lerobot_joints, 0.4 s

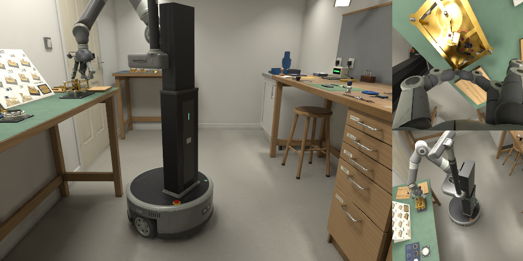R joints -9 29 34 124 -39 41 58, 399 272 972, 0 0 -100, 100 -9 0, 7, tips 0 -18 157, 30 116 164, 0 13 159, -30 116 164. Torso joints 842. Base. Camera -1026 1202 1130, 53 -79 -30, -83 -56 0
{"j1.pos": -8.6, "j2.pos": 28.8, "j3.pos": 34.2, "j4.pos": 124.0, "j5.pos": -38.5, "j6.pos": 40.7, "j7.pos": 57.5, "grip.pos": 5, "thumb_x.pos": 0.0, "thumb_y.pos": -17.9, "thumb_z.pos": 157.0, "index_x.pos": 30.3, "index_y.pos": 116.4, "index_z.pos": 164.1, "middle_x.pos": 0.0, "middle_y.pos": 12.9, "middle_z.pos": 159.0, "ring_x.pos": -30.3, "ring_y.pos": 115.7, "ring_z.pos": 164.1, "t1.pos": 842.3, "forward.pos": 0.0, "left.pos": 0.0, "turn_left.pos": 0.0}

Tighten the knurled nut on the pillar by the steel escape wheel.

{"j1.pos": -17.6, "j2.pos": 26.5, "j3.pos": 23.8, "j4.pos": 124.1, "j5.pos": -29.5, "j6.pos": 38.3, "j7.pos": 97.0, "grip.pos": 0, "thumb_x.pos": 0.0, "thumb_y.pos": -4.0, "thumb_z.pos": 149.0, "index_x.pos": 30.3, "index_y.pos": 106.9, "index_z.pos": 170.5, "middle_x.pos": 0.0, "middle_y.pos": -7.2, "middle_z.pos": 145.9, "ring_x.pos": -30.3, "ring_y.pos": 103.0, "ring_z.pos": 172.6, "t1.pos": 841.9, "forward.pos": 0.2, "left.pos": 0.0, "turn_left.pos": 0.0}
